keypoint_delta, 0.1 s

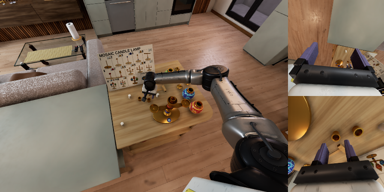R 40 675 440, 0 100 0, -97 0 22, 46. L -405 312 -81, 0 100 0, -35 0 94, 94. Base. Camera 756, 0 84 54, 100 0 0

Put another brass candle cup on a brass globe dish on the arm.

R500504500500500500500500500 L500500500 B500500500
